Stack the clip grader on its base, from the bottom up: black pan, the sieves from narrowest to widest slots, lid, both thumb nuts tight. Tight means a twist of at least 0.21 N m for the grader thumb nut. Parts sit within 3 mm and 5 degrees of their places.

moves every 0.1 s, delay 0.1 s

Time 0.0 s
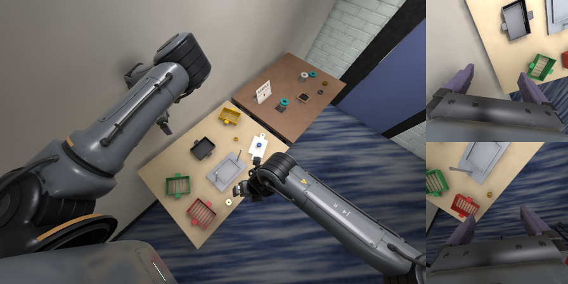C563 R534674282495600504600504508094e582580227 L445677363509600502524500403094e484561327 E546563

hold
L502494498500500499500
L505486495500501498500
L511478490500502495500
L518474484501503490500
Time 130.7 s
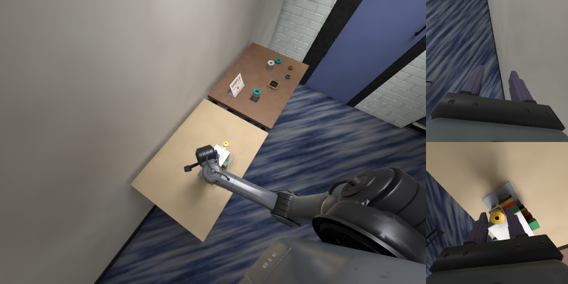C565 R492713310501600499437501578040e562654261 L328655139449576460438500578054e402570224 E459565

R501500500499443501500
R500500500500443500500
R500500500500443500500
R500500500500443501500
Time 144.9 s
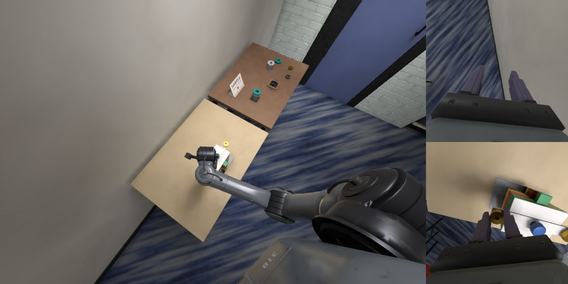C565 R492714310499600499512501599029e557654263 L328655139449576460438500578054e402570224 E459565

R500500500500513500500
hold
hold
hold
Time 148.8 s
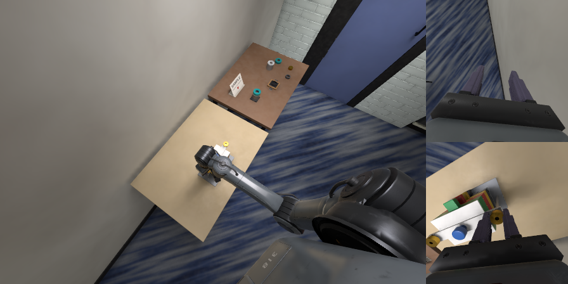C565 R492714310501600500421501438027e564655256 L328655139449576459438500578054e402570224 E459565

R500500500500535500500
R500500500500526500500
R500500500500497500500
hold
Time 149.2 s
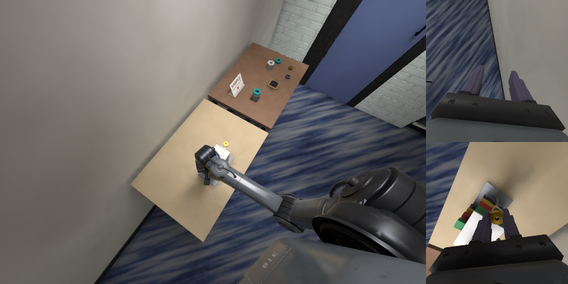C565 R492714310501600499402501481027e564655257 L328655139449576459438500578054e402570224 E459565

hold
hold
hold
R500500500500515500500
R500500500500532500500
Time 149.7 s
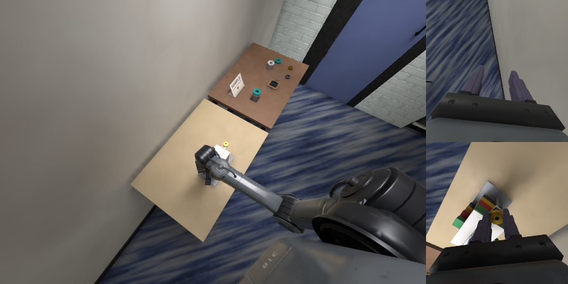C565 R492714310501600500404501473027e564655257 L328655139449576460438500578054e402570224 E459565

R500500500500540500500
R500500500500540500500
R500500500500538500500
R500500500500534500500
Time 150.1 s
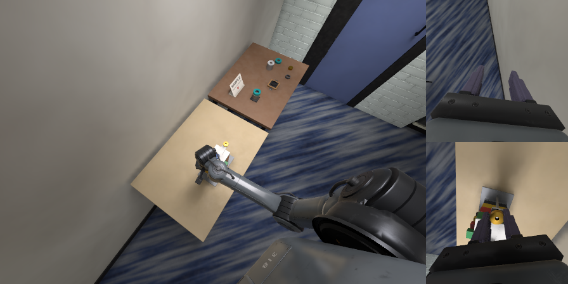C565 R492714310500600499403501524030e563655258 L328655139449576459438500578054e402570224 E459565

R500500500500527500500
R500500500500520500525
R500500500500511500500
hold
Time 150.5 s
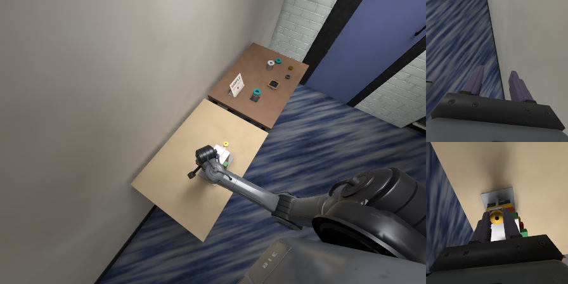C565 R492714310500600499421501562028e562655259 L328655139449576460438500578054e402570224 E459565

hold
hold
hold
hold
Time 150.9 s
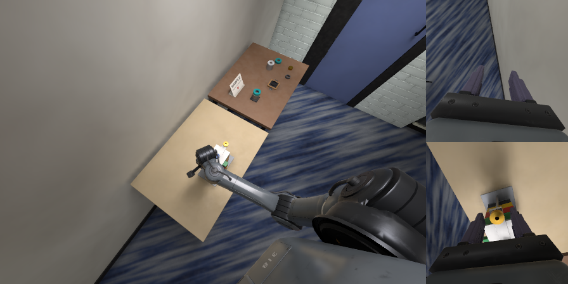C565 R492714310500600499423501564054e562655259 L328655139449576459438500578054e402570224 E459565

hold
R501491501500494500500
R503482504500486500500
R507479511500473500500
R510479516500461500500
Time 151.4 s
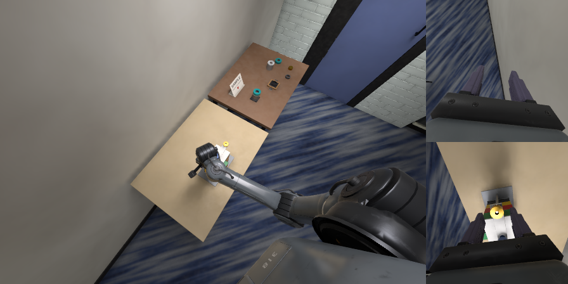C565 R493709311500600499414500551054e564655260 L328655139449576460438500578054e402570224 E459565

R513482521500455500500
R515486525500452500500
R515490528500451500500
R516494529500451500500
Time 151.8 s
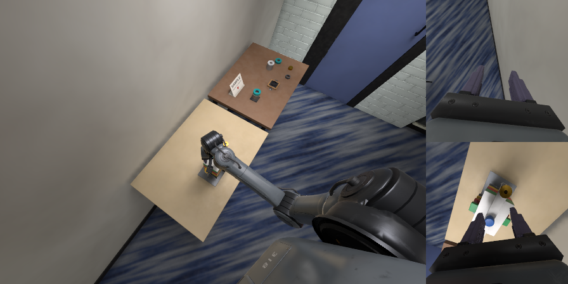C565 R498702319500600499400500492054e565655261 L328655139449576460438500578054e402570224 E459565

R516497530500451500500
R516500529500451500500
R517504529501451500500
R517507528501452500500
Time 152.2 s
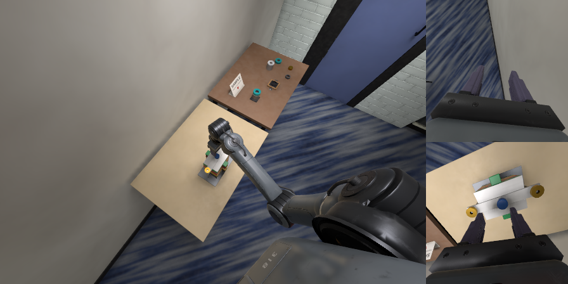C565 R505701332500600499433500426054e560654261 L328655139449576460438500578054e402570224 E459565

R518512525500452500500
R517516522500452500500
R514518515500459500500
R510517509500468500500
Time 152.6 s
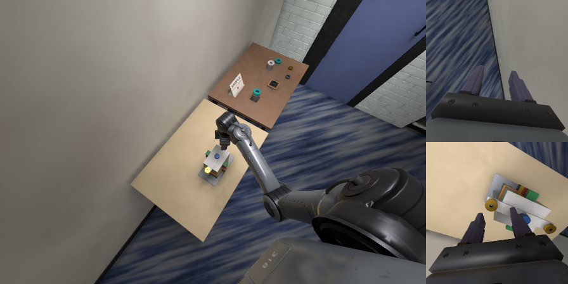C565 R513707344500600500508500400054e556654265 L328655139449576460438500578054e402570224 E459565

R506515505500476500500
R503512503500483500500
R501510501501491500500
R501508500501497500460
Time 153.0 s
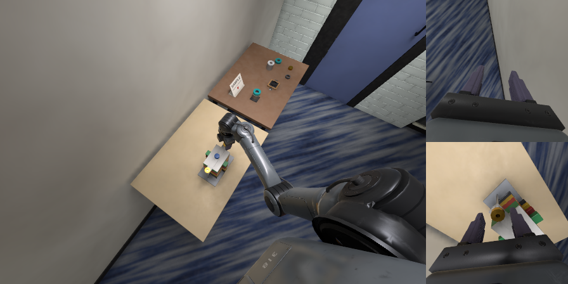C565 R516713347500600500541500409054e557653269 L328655139449576460438500578054e402570224 E459565

R501505500500500500460
R500501500500500500460
R500499500500500500460
R500500500500500500466
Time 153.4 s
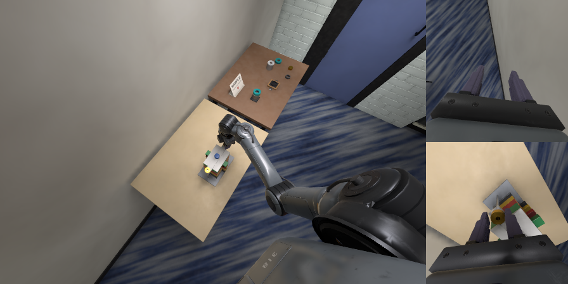C565 R516715347500600500542500409034e558653269 L328655139449576460438500578054e402570224 E459565

hold
hold
hold
R499500502500520500500
R499500502500539500500
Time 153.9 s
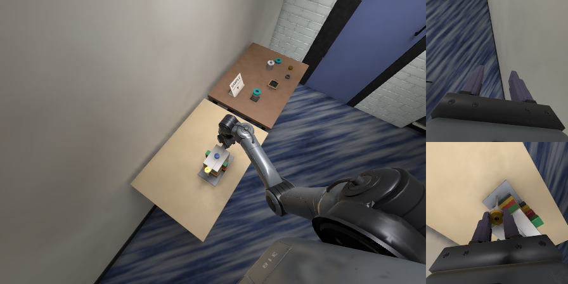C565 R516715346500600500539500408027e558653269 L328655139449576459438500578054e402570224 E459565

R499500502500546500500
R499500502500547500500
R499500501501547500500
R499500501501546500500
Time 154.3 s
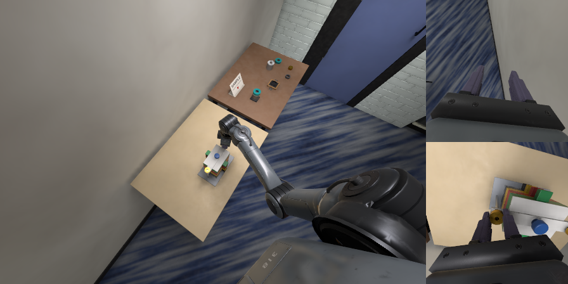C565 R516715346500600500472500404027e558654268 L328655139449576459438500578054e402570224 E459565

R499500501501547500500
R499500501501545500500
R499500501500533500500
R499500500500520500500
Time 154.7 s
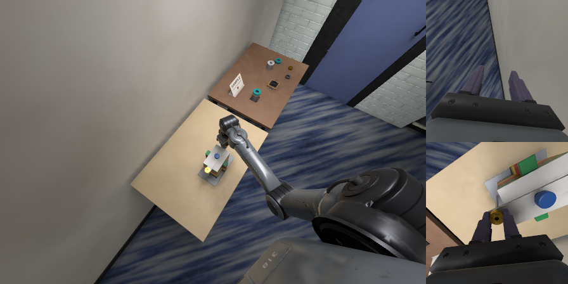C565 R516715346500600500420500440027e558654267 L328655139449576459438500578054e402570224 E459565

R499500500501515500500
R499500500501515500500
R499500500500515500500
R500500500500498500500
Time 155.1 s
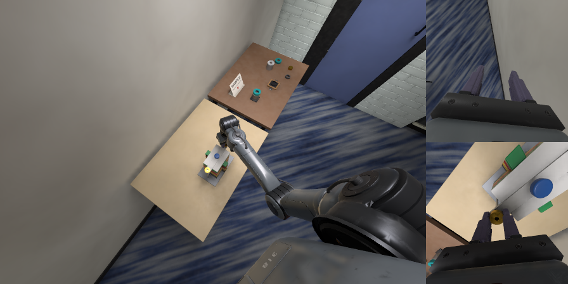C565 R516715346500600500410500456027e558654267 L328655139449576459438500578054e402570224 E459565

hold
hold
hold
hold
R500500500500515500500
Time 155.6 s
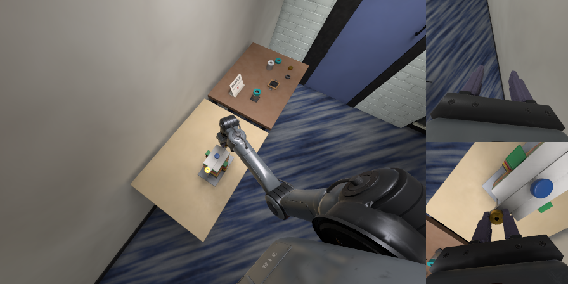C565 R516715347500600500410500455027e558654267 L328655139449576460438500578054e402570224 E459565

R500500500500532500500
R500500500500539500500
R500500500500540500500
R500500499500539500500
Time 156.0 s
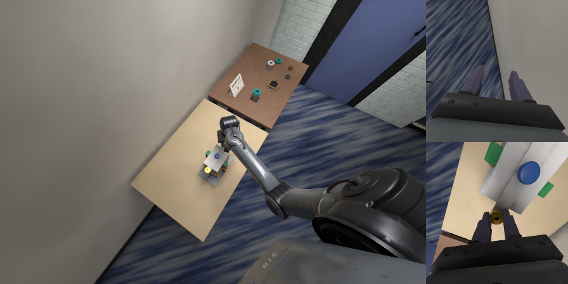C565 R516715347501600500400501497028e558654268 L328655139449576460438500578054e402570224 E459565

R500500499500535500500
R500500500500529500500
R500500500500521500525
R500500500500512500500
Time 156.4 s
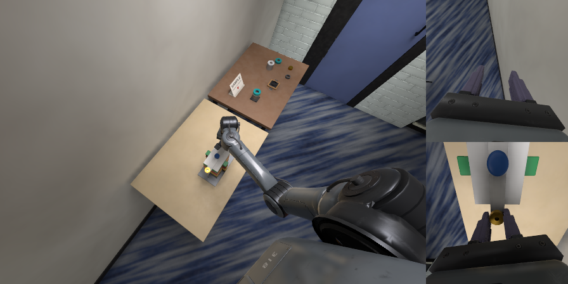C565 R516715346501600500409501542029e557653269 L328655139449576459438500578054e402570224 E459565

hold
hold
hold
hold
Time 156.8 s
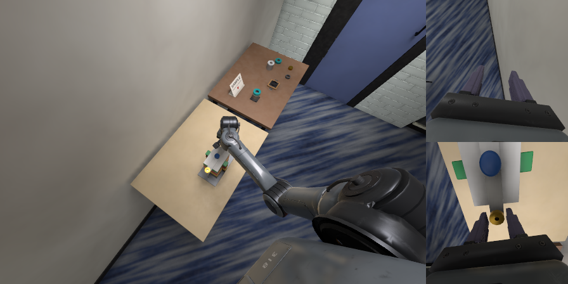C565 R516715346501600500413501548046e557653269 L328655139449576460438500578054e402570224 E459565

hold
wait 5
Re503501495
hold
Re503501495
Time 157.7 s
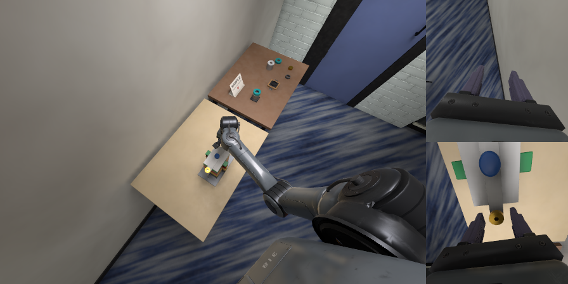C565 R516715346501600500412501548055e557653268 L328655139449576460438500578054e402570224 E459565

hold
R500500500
R499494500501500501500
R499484499503500502500
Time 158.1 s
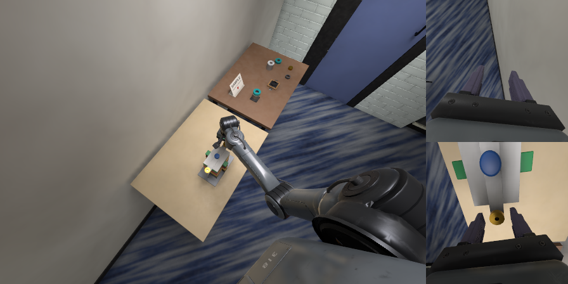C565 R516715346501600500413501548055e558654268 L328655139449576459438500578054e402570224 E459565

R502475492506500503500e512503480
R505470483509500505500e519504465
R512470473512500507500e526502451
R517475466514500508500
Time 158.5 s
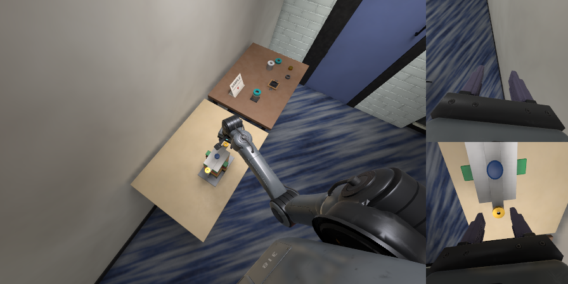C565 R517707344497600506413494548055e564655259 L328655139449576460438500578054e402570224 E459565

R521479464514500508500
R523481463514500508500
R523483465514500508500
R521486468513500507500e520471437
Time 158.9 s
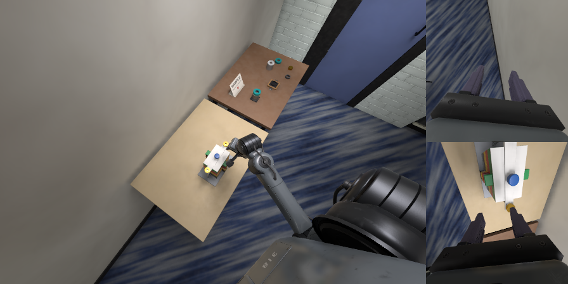C565 R526695328484594529415472544055e577650232 L328655139449576460438500578054e402570224 E459565

R516489474510500505500e522472454
R512492481506500503500e522478473
R506495489503500502500e517487487
R502498495e509495496
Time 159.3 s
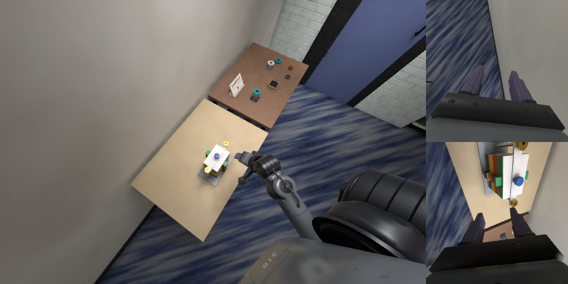C565 R533690316477587543417459539055e586639211 L328655139449576459438500578054e402570224 E459565

Re502499499
R500500500
hold
hold
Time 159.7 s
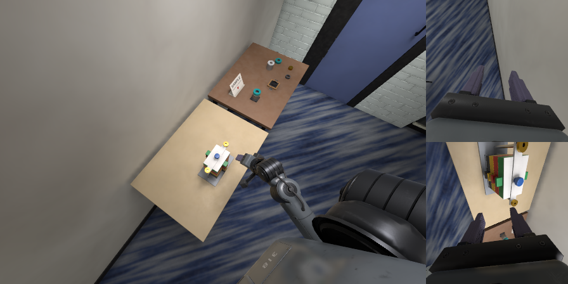C565 R534689315476587544418458539055e589638210 L328655139449576459438500578054e402570224 E459565

hold
hold
hold
hold
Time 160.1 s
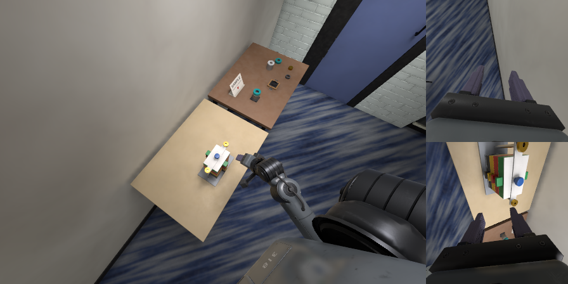C565 R534689315476587544418458539055e589638210 L328655139449576459438500578054e402570224 E459565

hold
hold
hold
hold
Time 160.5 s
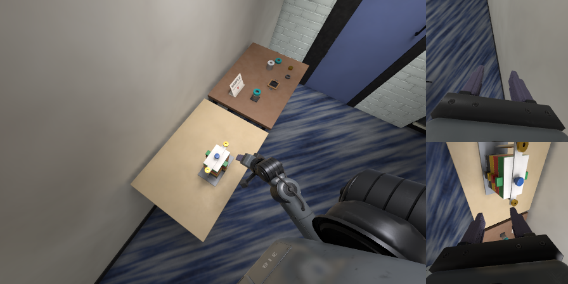C565 R534689315476587544418458539055e589638210 L328655139449576460438500578054e402570224 E459565

done
